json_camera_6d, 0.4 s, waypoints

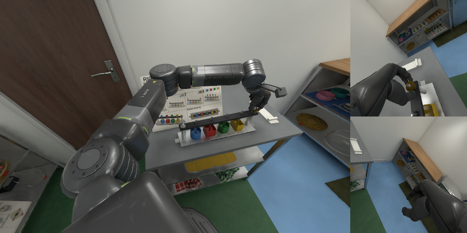R 582 170 42, 8 71 70, 76 -50 41, 12, tips 14 28 125, 15 66 126, 6 43 74, -10 41 66, -22 39 60. L 376 -36 556, 7 71 70, -90 34 -26, 22, tips 15 -28 124, 24 -66 125, 7 -65 125, -10 -41 57, -22 -41 51. Base. Head 50 41. Camera 519, -8 -71 -70
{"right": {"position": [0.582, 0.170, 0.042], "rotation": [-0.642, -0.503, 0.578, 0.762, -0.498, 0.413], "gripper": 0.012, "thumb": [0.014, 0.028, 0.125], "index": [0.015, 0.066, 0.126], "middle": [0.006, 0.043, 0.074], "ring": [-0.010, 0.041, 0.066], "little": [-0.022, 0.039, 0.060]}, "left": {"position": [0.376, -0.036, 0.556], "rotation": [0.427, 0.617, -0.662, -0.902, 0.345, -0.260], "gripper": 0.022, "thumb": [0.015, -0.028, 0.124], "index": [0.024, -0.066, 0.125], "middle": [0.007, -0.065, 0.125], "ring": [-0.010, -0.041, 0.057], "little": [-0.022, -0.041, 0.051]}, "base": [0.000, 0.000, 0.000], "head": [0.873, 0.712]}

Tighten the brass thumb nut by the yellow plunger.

{"right": {"position": [0.582, 0.170, 0.041], "rotation": [-0.642, -0.503, 0.579, 0.762, -0.499, 0.412], "gripper": 0.012, "thumb": [0.015, 0.028, 0.125], "index": [0.015, 0.066, 0.126], "middle": [0.006, 0.043, 0.074], "ring": [-0.010, 0.041, 0.066], "little": [-0.021, 0.039, 0.059]}, "left": {"position": [0.377, -0.036, 0.555], "rotation": [-0.245, 0.696, -0.675, -0.966, -0.119, 0.228], "gripper": 0.008, "thumb": [0.015, -0.034, 0.122], "index": [0.023, -0.062, 0.124], "middle": [0.007, -0.062, 0.124], "ring": [-0.011, -0.043, 0.056], "little": [-0.021, -0.041, 0.052]}, "base": [0.000, 0.000, 0.000], "head": [0.872, 0.712]}
